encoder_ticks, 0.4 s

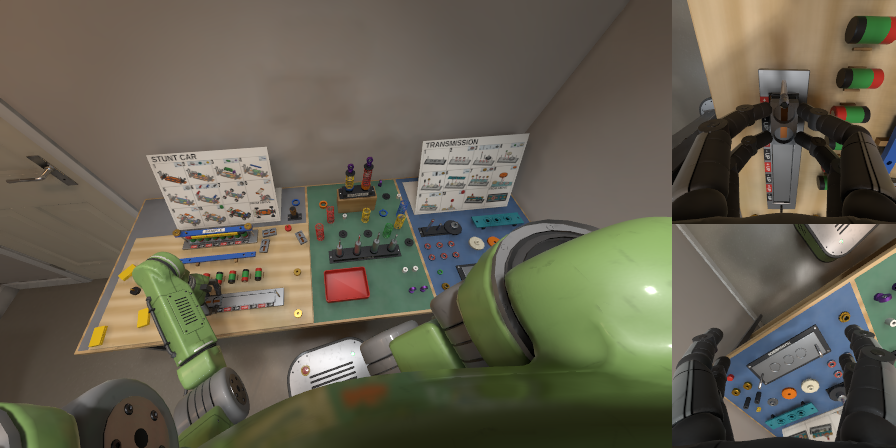R joints 85 -29 84 60 114 155 -18, 111 -566 178, 0 0 -100, 68 73 0, 126, tips 18 -74 147, 18 74 147, -18 74 147, -18 -74 147. L joints 20 -30 58 74 134 129 -77, 396 311 50, 0 0 -100, 98 -19 0, 25, tips 18 20 146, 18 -20 146, -18 -20 146, -18 20 146. Torso joints 779. Base. Camera 98 -21 793, 52 -16 -84, -29 -96 0
3018,1721,3002,2735,3347,3809,1842,126,18,-74,147,18,74,147,-18,74,147,-18,-74,147,2275,1712,2712,2889,3572,3513,1170,25,18,20,146,18,-20,146,-18,-20,146,-18,20,146,779,0,0,2048

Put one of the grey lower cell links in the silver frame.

3018,1721,3002,2735,3347,3809,1843,126,18,-74,147,18,74,147,-18,74,147,-18,-74,147,2271,1717,2694,2890,3584,3493,1186,10,18,9,142,18,-3,140,-18,-3,140,-18,3,140,779,0,0,2048
